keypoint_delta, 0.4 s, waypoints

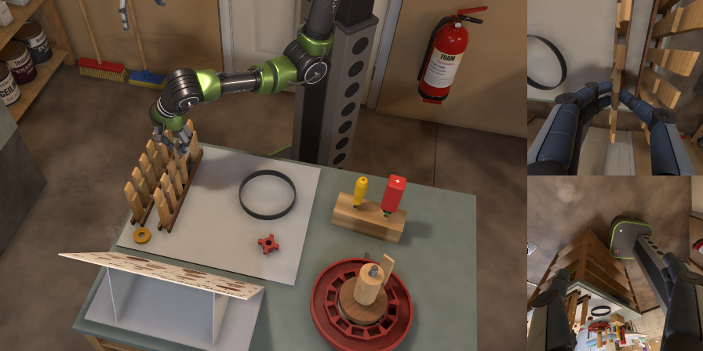R -395 1003 1430, 29 95 -11, 67 -12 73, 126, tips 0 -75 146, 12 74 147, -12 74 147. L -237 1055 899, 8 100 -2, -96 8 25, 6, tips 0 12 145, 12 -12 146, -12 -11 147. Base. Camera 1233, 0 80 60, 100 0 0

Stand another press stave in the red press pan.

R500500500i500500500 L541452465506499496495500501t500489495i500507497m500510496 B500500500
